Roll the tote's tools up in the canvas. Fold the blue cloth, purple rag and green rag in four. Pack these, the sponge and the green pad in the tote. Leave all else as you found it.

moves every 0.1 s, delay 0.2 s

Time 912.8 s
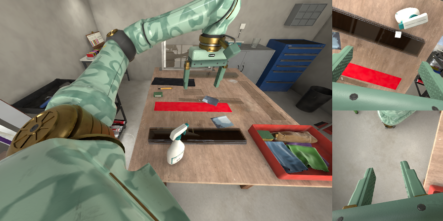C542 R617573254476595480468512594041e621529194 L537554341500600500401500489106e470522349 E550542

B495510498
B495508498
B496505498
B498503499
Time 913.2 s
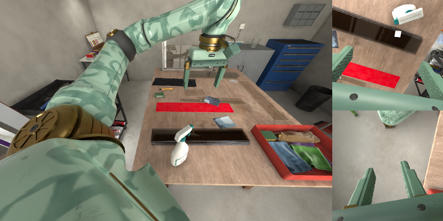C542 R617573254476595480468512594041e621529194 L537554341500600500401500489106e470522349 E550542

hold
hold
hold
hold
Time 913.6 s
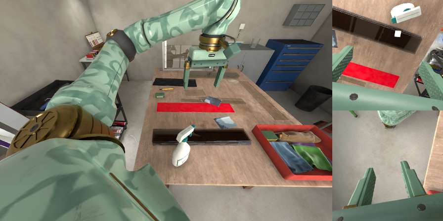C542 R617573254476595480468511594041e621529194 L537554341500600500401500489106e470522349 E550542

hold
hold
L499500501
L495500507502500500500
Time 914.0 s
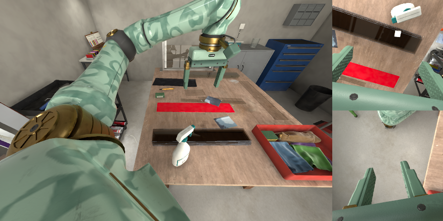C542 R617573254476595480468511594041e622529194 L537554341500600500401500489106e470522349 E550542

L490500515504500500500
L484500525506500501500e484499500
L480501533508500501500e478498499
L478501537509501501500e477501499
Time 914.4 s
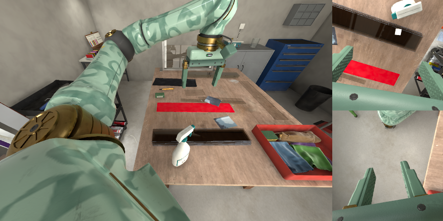C542 R617573254476595480468511594041e621529194 L536554344500600502401500489106e468522350 E550542

L477501538510501501500
L477500538510500501500
L477501537509500501500
L477501537509500501500
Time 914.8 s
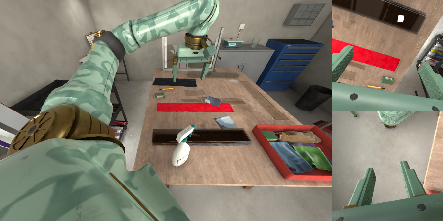C542 R617573254476595480468511594041e621529194 L526554361499599516400500490106e457524349 E550542

L478501537510500501500
L478501537510501501500
L478501537510501501500
L478501538510500501500
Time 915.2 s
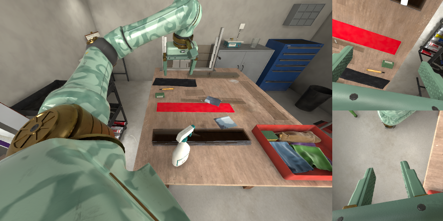C542 R617573254476595480468511594041e622529194 L516555376497596528400500491106e451528349 E550542

L480501538510500501500
L483502539510500501500
L485504540511501501500
L487505541512501500500
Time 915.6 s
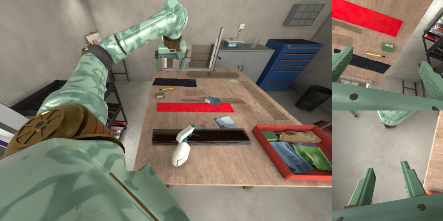C542 R617573254476595480468511594041e622529194 L509556390496592539400500491106e447532348 E550542

L488505541513500500500
L489505541513500500500
L490506541512501501500
L491506541512501501500
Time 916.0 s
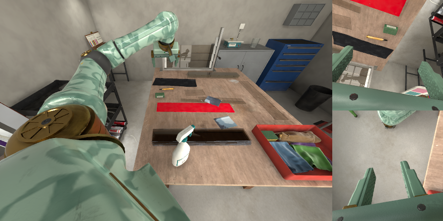C542 R617573254476595480468511594041e622529194 L502558409495583555400500491106e444537348 E550542

L491505541513501500500
L491505541513501500500
L491505541513501500500
L491506541512501500500
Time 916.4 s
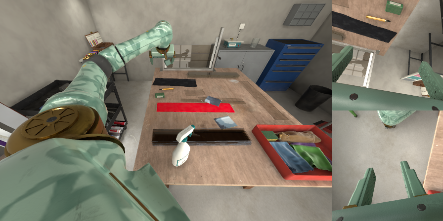C542 R617573254476595480468511594041e622529194 L497561427495573568400500492106e444539348 E550542

L491506541512501500500
L491506541513501500500e509502503
L492505539512501500500
L493503532510501500500
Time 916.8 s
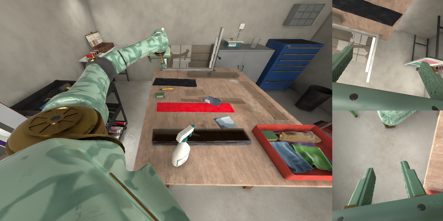C542 R617573254476595480468511594041e622529194 L494563442494563578400500493106e447541349 E550542

L496503523508501500500
L498501512
hold
hold
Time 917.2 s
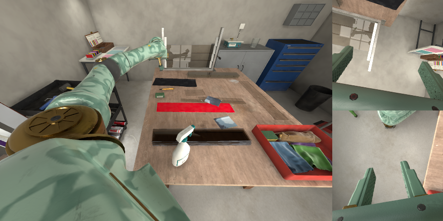C542 R617573254476595480468512594041e622529194 L490565455494552585400500494106e451542350 E550542

hold
hold
hold
hold
L501499500
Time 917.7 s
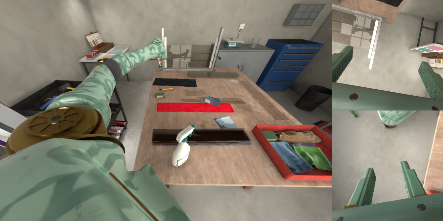C542 R617573254476595480468512594041e622529194 L490565457495550586400500494106e452543350 E550542

hold
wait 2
L499500499
R500503500e500502500 L500503499e500506500
R500508500e501507500 L500509500e501513501
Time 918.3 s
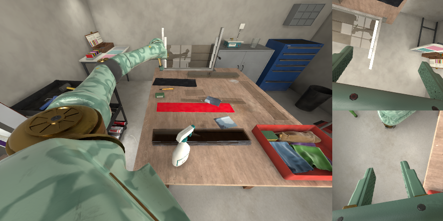C542 R617573254476595480468512594041e622529194 L491565457495550586400500494106e452543350 E550542

R500515500e503513500 L501515500e501520502
R500520500e504518500 L500521500e499525502
R500525500e504521500 L500525500e499527502
R500523499e504520500 L499523500e499525502
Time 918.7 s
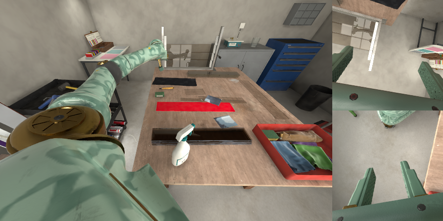C542 R616574254476595480468512594041e621528193 L490566456495550586400500494106e452543349 E550542

R500520499e504519500 L500520500e500522502
R500516499e504516500 L500516500e499519502
R500518500500500501500e504518501 L500518500e499520502
R500517500e504517501 L500517499500500501500e499520502
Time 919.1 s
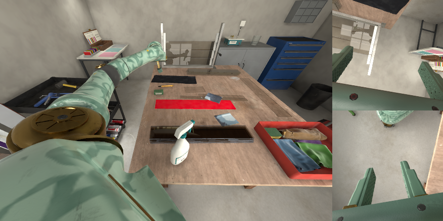C542 R615576252476595480468512594041e621529191 L488568455495550586400500494106e449546348 E550542

R500515500e504516501 L499516500e499519502
R499516499e505517500 L499516500e499519502
R499518499e505518500 L500517500e498520502
R500521500e505520501 L500520499e498523502
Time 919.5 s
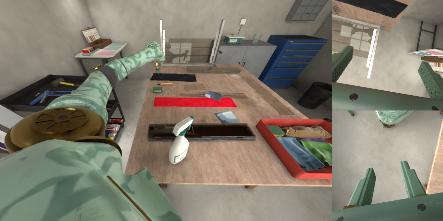C542 R613576251476595480467511594041e621529190 L486568453495550586400499494106e447547347 E550542

R500518500e505518501 L500518500e498521502
R500518499e505519500 L499519500e498521502
R500518499e506519500 L499518499e498520502
R500520500e506520501 L500520499e498521502
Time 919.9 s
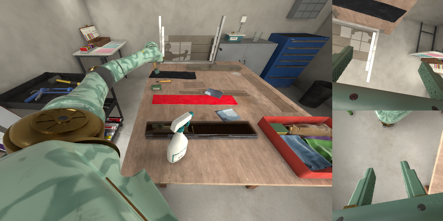C542 R610575248476595480467511594041e620528187 L484567451495550586400499494106e443547346 E550542

R499519500e506519501 L499519500e498521502
R499519499e506519500 L499519500e498521502
R500518499e506519500 L499518500e498520502
R500519499e506519500 L500518499e498520502
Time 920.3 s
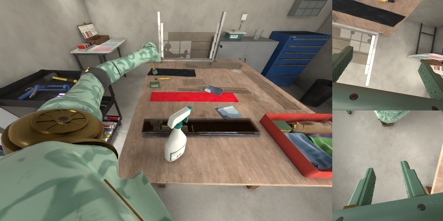C542 R607575246476595480467511594041e620529185 L480568448495550586400499494106e439549344 E550542

R499518499e506519500 L499518499e498520502
R499516499e506517500 L499516499500500499500e498520502
R499511499e506514500 L499510499e498518502
R499506499500500499500e504509500 L499505499e498513501
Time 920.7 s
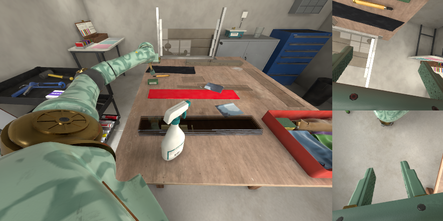C542 R604575243476595480467511594041e619528182 L477567446495550586400499494106e435548343 E550542

L499500499
R499498499 L498498499
hold
hold
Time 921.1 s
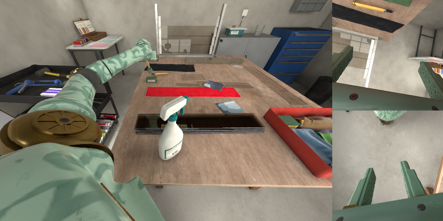C542 R602572242477595480467511594041e619526180 L475564444495550586400500494106e432548341 E550542

hold
R500503500 L500503500
R500509500e502508501 L500509500e502510501
R501517500500500501500e505515502 L501518500e501518502
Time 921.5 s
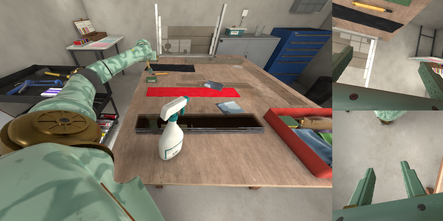C542 R602572241476595480467512594041e619526180 L475564444495550586400500494106e432548341 E550542

R501524500499500501500e507523502 L501526501e500523503
R501527501e508526502 L501527501500500501500e499523503
R500524500e508525501 L499525500e499521502
R499520499e507522500 L499520499e498517502
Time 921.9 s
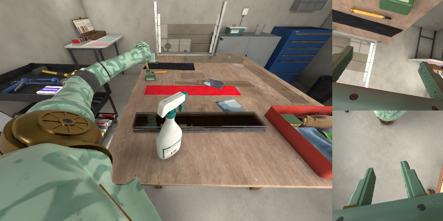C542 R600574240476595479467512594041e618526179 L473566442495551586400500494106e430548340 E550542

R500518499e507520500 L499518500e498515502
R500520500e507521501 L499519500e498515502
R500519500e507520501 L500519500e498514502
R499518499e507520501 L499518499e497513501
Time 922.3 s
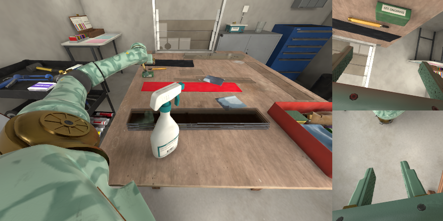C542 R596574237476595480467512594041e617527176 L469566439495550586400499494106e425547337 E550542

R499518499e507521500 L499518499500500499500e497512501
R499516499e507518500 L499515499e497509501
R499508499501500500500e505512500 L499507498e497505500
R498501498e503506498 L498500498
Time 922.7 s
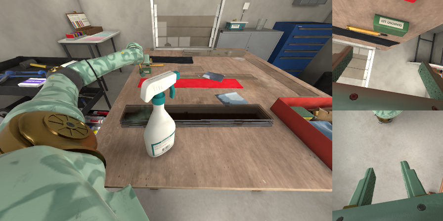C542 R592573233476595480467512594041e616527173 L466566436495550586400499494106e420543335 E550542

hold
R499500499
L500501500
R500501500
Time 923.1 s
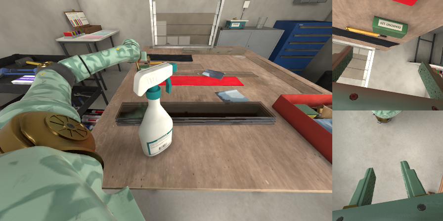C542 R590570231476595481467511594041e616525171 L463562434495550586400500494106e417540333 E550542

L500502501
L499503504
L499506507
L500509510
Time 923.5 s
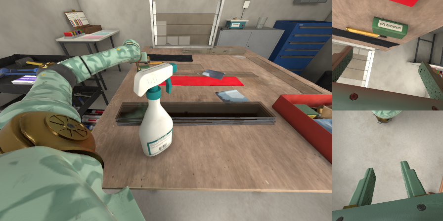C542 R590570232476595480467511594041e616526172 L463562434495550586400500494106e418541333 E550542

L499511512501499500503
L499512513
L499511513
L499511513
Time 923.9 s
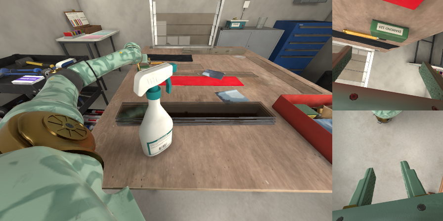C542 R590570232476595480467511594041e616526172 L463567439494550586400500494109e422547335 E550542

L499511513
L499511512
L499511512
L499511513
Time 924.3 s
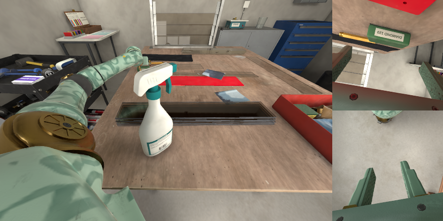C542 R590570232476595480467511594041e616526171 L463571444494550586400500494109e426551337 E550542

L499510511
L500507508
L499504505
hold
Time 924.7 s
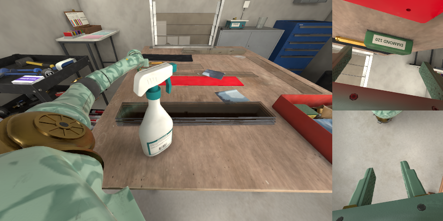C542 R590570231476595480467511594041e616526171 L462576450494550586400499494109e432556338 E550542

hold
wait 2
L500500500500500499500
L499499500
hold
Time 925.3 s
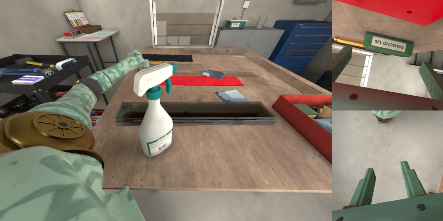C542 R590570232476595480467511594041e616526172 L462577450494550587400500494109e433556339 E550542

hold
hold
Le499495500
Le497490501
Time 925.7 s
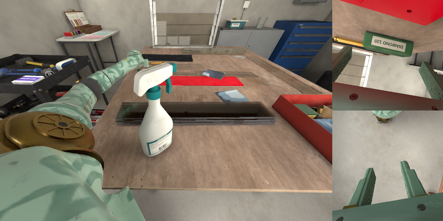C542 R590570232476595480467511594041e616526172 L462577450495550587400500494109e432556339 E550542

L500498499e496487501
Le496488501
Le497488501
Le498489501
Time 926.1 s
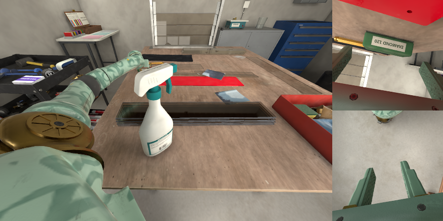C542 R590571232476595480467511594041e616526172 L462577450494550587400500493109e431552339 E550542

Le498489501
hold
Le500494501
hold
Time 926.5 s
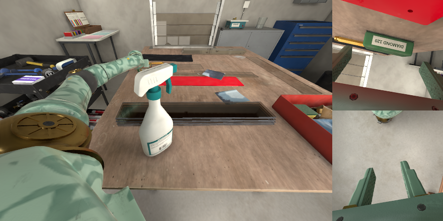C542 R590571232476595480467511594041e616526172 L462577450494550587400500493109e431548339 E550542

hold
hold
hold
L500499500
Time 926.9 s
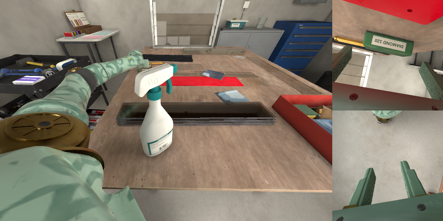C542 R590571232476595480467511594041e616526172 L462577450494550586400501493109e431547340 E550542

L500500502
L500502504
L499502504
L499502504
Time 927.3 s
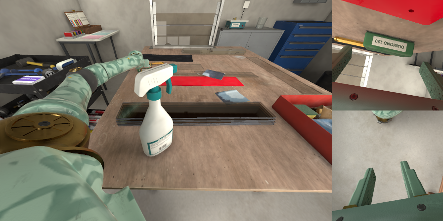C542 R590571232476595480467511594041e616526172 L462578451494550586400500493109e432547340 E550542

L499502505
L500502505
L500502505
L499502504500501501500
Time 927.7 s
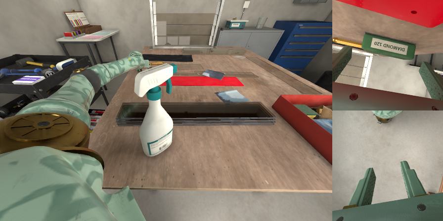C542 R590571232476595480467511594041e616526172 L462579454494550586400500493109e434548341 E550542

L499502505
L499502505500500500500
L500502505
L499502504
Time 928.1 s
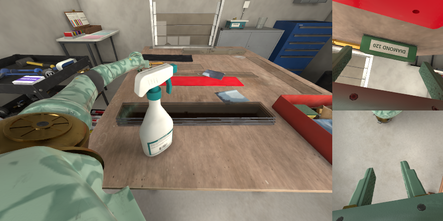C542 R590571232476595480467511594041e616526172 L462580456495550586400500494109e436549341 E550542

L499502505
L500502505
L500502505
L500502504
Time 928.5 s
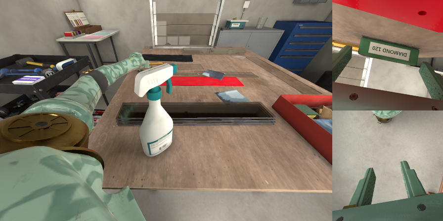C542 R590571232476595480467511594041e616526172 L462581458495550586400500494109e439550342 E550542

L499502504
L499502505
L500502505
L500501505
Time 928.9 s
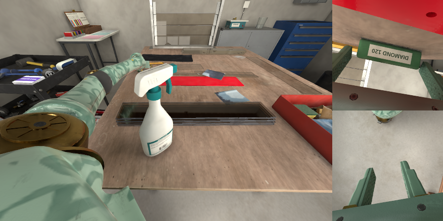C542 R590571232476595480467511594041e616526172 L462582460495550586400500494109e443550343 E550542

L499501504
L499501502
L500500501
hold
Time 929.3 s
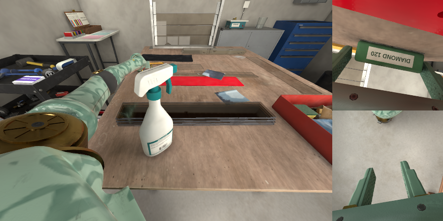C542 R590571232476595480467511594041e616526172 L462583462495550586400500494109e448551344 E550542

hold
L500499499500501500494
hold
L499499499500500500494
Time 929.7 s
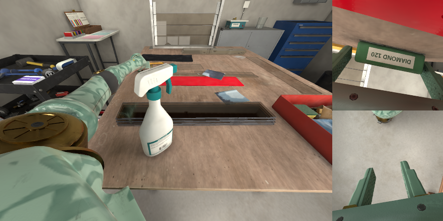C542 R590571232476595480467511594041e616526172 L462583462495550586400500494109e448551344 E550542

hold
L499499500500500500494
hold
L500499500500500500494
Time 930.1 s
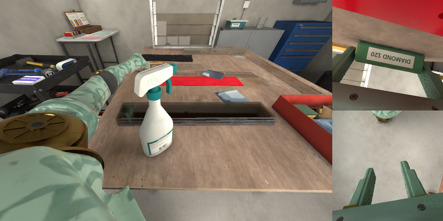C542 R590571232476595480467511594041e616526172 L462583462495550586400500494093e448551344 E550542

hold
L500499499500500500494
hold
L499500500500500500494
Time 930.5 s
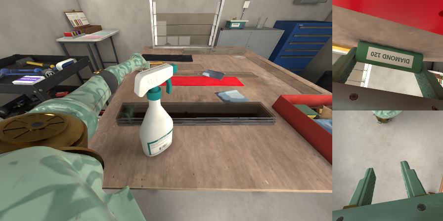C542 R590571232476595480467511594041e616526172 L462583462495550586400500494086e448551344 E550542

L499500500
L500500500500500500494
hold
L500500500500500500494
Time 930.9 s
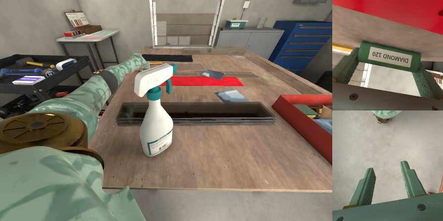C542 R590571232476595480467511594041e616526172 L462583462495550586400500494080e448551344 E550542

hold
L500499500500500500494
hold
L499499499500500500494
